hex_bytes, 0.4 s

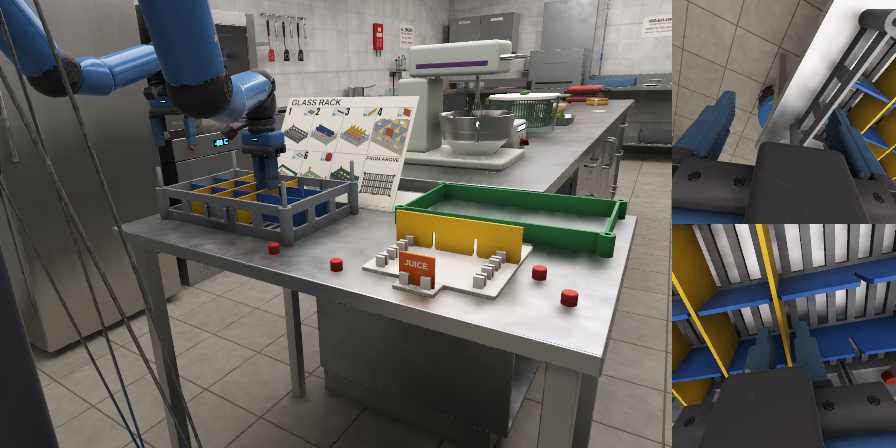R -175 241 1074, 0 100 0, 82 0 -57, 24. L -443 156 1261, 0 100 0, 94 0 -34, 94. Base. Camera 327, -1 31 95, 100 5 0

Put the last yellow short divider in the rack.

7DBB0C6DE80A7F79D9BF1800800800800800800000800800800
